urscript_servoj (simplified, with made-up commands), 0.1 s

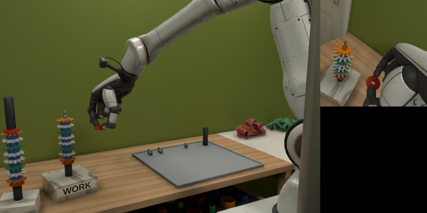R joints -28 11 106 -3 29 7, 603 333 187, -7 20 -98, 97 25 -1, 17, tips 24 40 155, 24 93 157, 9 63 94, -14 60 83, -31 58 75. Torso joints 460. Base. Camera -384 588 448, 89 -42 -19, -43 -90 -1
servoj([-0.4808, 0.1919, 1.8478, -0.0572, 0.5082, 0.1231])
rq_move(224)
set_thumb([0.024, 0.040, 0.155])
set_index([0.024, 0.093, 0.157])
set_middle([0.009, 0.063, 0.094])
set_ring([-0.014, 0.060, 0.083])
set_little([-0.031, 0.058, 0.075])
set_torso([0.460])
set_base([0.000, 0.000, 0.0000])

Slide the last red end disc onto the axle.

servoj([-0.5217, 0.1968, 1.7795, -0.1729, 0.5833, 0.2409])
rq_move(251)
set_thumb([0.025, 0.043, 0.154])
set_index([0.025, 0.089, 0.155])
set_middle([0.009, 0.063, 0.093])
set_ring([-0.014, 0.060, 0.082])
set_little([-0.030, 0.058, 0.076])
